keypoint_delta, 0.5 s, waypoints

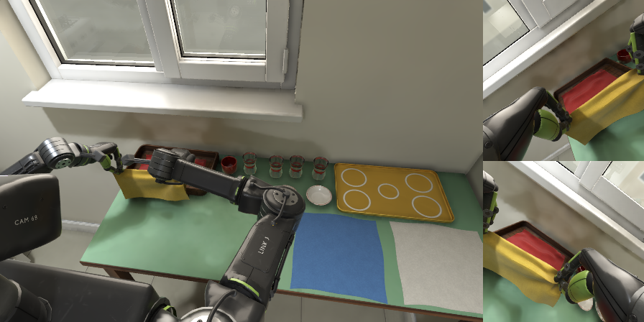R -231 680 614, -11 99 11, 12 -10 99, 0, tips 13 41 121, 25 45 124, 6 56 122, -10 43 56, -22 42 51. L -425 679 649, 14 99 7, -22 10 -97, 0, tips 14 -37 124, 23 -43 123, 7 -49 126, -10 -43 56, -22 -42 50. Base. Camera 819, -3 71 70, 100 5 0

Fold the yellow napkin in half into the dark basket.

R500500500t505512495i494491495m500497498r499499500l500500500 L501499500t502491497i499501499m498507496r500500501l500500500 B500500500
